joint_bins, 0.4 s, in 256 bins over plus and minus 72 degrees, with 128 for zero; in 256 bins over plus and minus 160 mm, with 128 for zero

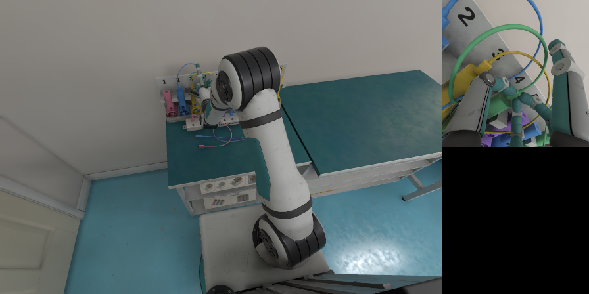R joints -16 39 112 22 -63 79, 773 116 193, 100 -6 -2, -6 -100 1, 10, tips 0 -12 131, 90 -29 145, 9 11 133, -5 11 132, -92 -29 144. Torso joints 622. Base. Head -10 56. Camera 11 175 756, 55 -10 -83, -17 -99 0

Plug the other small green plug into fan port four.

124 128 126 141 128 121 0 128 128 128 128 128 128 128 128 128 128 128 128 128 128 128 128 128 128 128 128 128
